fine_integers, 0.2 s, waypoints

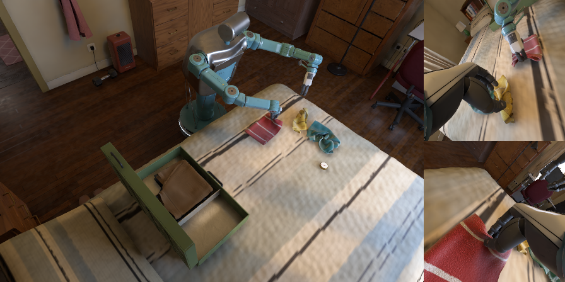R 621 79 58, 0 2 -100, -7 100 2, 5, tips 16 26 124, 20 46 124, 4 46 125. L 651 295 206, 0 -1 -100, -57 82 -1, 40, tips 15 -20 124, 21 -74 125, 4 -74 125. Base. Camera 1217 -1179 1409, -42 45 -79, 67 74 7
62120,7912,5773,-1136,31349,330,481,1557,2619,12416,1983,4580,12389,405,4621,12499,65113,29482,20624,9428,-29901,148,3976,1488,-1962,12448,2128,-7435,12500,381,-7441,12531,0,0,0

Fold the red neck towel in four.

62214,7028,7878,-1133,31367,1297,0,1630,4069,12047,1956,3852,12058,497,4224,12216,65130,29487,20560,9426,-29894,138,3983,1488,-1972,12448,2059,-7379,12546,378,-7447,12527,0,2,-1
